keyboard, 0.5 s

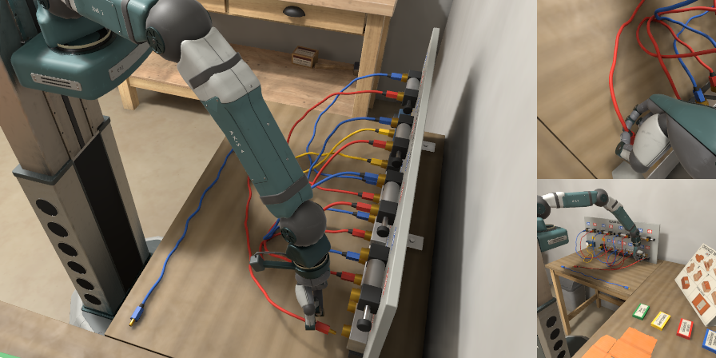R 83 815 417, 8 68 -73, 22 71 67, 0, tips 18 38 105, 20 55 108, 7 45 62. Base. Camera 874, 0 71 71, 100 0 0

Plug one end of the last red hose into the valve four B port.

> d6 r7 w4
